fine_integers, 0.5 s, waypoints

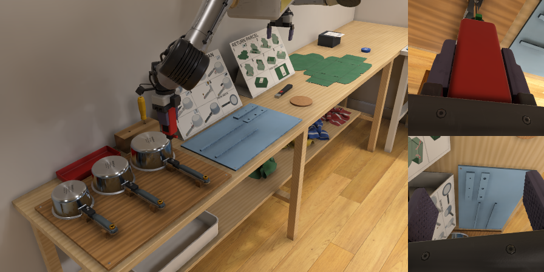R 29 -464 288, 1 14 -99, -100 6 0, 94. L 243 339 219, 0 0 -100, -19 -98 0, 42. Base. Camera -350 1415 865, 34 -79 -51, -93 -37 -4
2871,-46447,28774,-20850,22080,1433,9400,24258,33868,21942,-31235,2961,53,4187,0,0,0

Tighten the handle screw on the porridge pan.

2883,-46427,28736,-20848,22079,1434,9400,29976,47394,24243,-31049,4817,-68,3211,-4,-11,0
